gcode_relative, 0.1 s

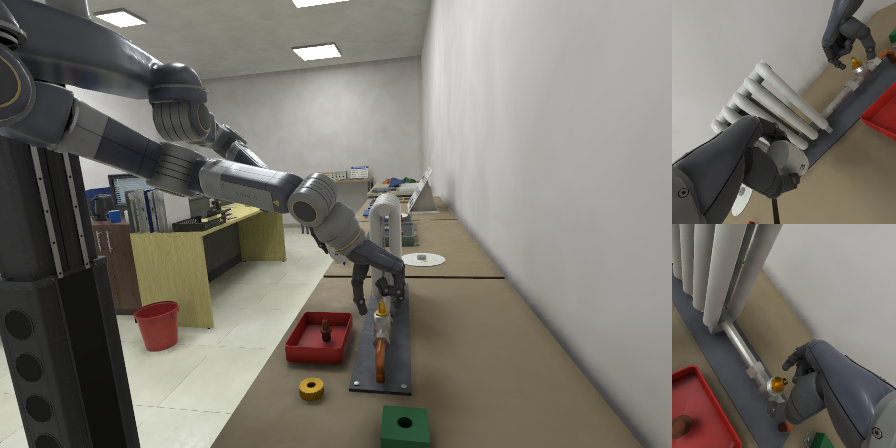R 540 52 103, 0 0 -100, 90 43 0, 34, tips 15 13 125, 15 80 125, 6 43 74, -10 41 65, -22 40 59. L 411 303 151, 33 9 -94, -93 19 -31, 40, tips 16 -19 125, 24 -74 126, 6 -74 126, -10 -43 56, -22 -42 51. Base. Camera 588 -560 375, -19 96 -19, 98 19 -6

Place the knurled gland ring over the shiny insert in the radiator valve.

T1 G91 G1 X-0.9 Y0.0 Z4.1 A0.0 B0.0 C0.0 S33.7
T2 G91 G1 X0.0 Y0.0 Z0.0 A0.0 B0.0 C0.0 S25.2
